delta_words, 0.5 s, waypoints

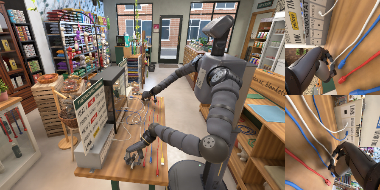R 32 640 1286, 3 79 62, -100 0 5, 0, tips 18 36 106, 19 58 108, 6 43 68, -10 40 61, -21 39 55. L -54 640 519, -9 79 -61, 99 0 -14, 0, tips 17 -36 106, 19 -58 108, 7 -43 68, -10 -40 60, -21 -40 54. Base. Camera 1526, 0 41 91, 100 0 0

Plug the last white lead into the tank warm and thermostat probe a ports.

R left 12 up 35 near 62 ccw 10 open 1t501509495i502491495m500500495r500501496l500501497 L left 3 up 35 away 26 tipnear 1 cw 10 open 1t502491495i500509495m500499495r499498495l500499497
